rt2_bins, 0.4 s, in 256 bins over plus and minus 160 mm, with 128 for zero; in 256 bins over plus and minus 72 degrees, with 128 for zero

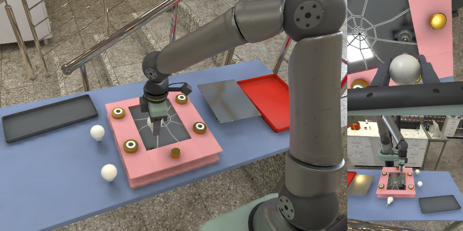R 449 188 1003, 0 0 -100, -98 19 0, 46. Base. Camera -72 414 1626, 62 -34 -71, -41 -91 8

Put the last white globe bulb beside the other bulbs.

0 130 195 125 128 127 43 158 128 128 128
